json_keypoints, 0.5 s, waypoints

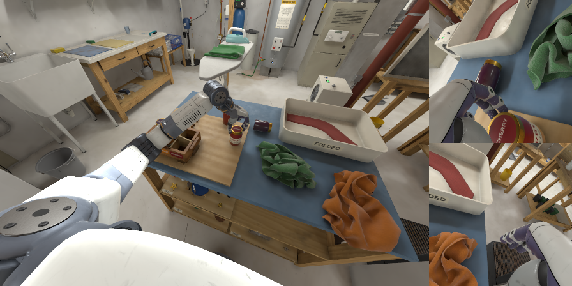R 460 -397 242, 0 0 -100, 88 -48 0, 96, tips 15 -12 123, 21 106 124, 4 106 125, -13 107 122, -28 104 102. L 620 108 100, 1 0 -100, -71 70 0, 49, tips 15 -12 124, 24 -76 126, 6 -76 126, -10 -40 66, -21 -39 60. Camera 124 28 542, 63 24 -74, 36 -93 0
{"right": {"points": [459.8, -397.0, 362.3, 408.7, -369.2, 242.4, 510.8, -424.3, 242.2], "thumb": [14.9, -12.0, 123.1], "index": [21.1, 105.7, 124.2], "middle": [4.0, 106.3, 125.3], "ring": [-12.5, 106.7, 121.6], "little": [-28.1, 104.4, 102.2]}, "left": {"points": [619.5, 107.8, 219.6, 595.8, 132.3, 99.5, 645.0, 83.8, 99.8], "thumb": [14.6, -11.6, 124.3], "index": [24.1, -75.6, 125.6], "middle": [6.1, -75.7, 125.7], "ring": [-9.8, -40.0, 65.8], "little": [-21.5, -38.6, 59.6]}}

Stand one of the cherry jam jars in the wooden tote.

{"right": {"points": [459.7, -396.5, 362.5, 408.5, -369.0, 242.6, 510.6, -423.9, 242.4]}, "left": {"points": [613.7, 122.3, 239.0, 596.7, 140.1, 118.9, 632.4, 105.0, 119.1], "thumb": [16.8, -39.0, 120.3], "index": [23.0, -62.5, 123.4], "middle": [6.1, -62.4, 122.2], "ring": [-9.8, -40.0, 60.3], "little": [-20.3, -39.7, 56.0]}}
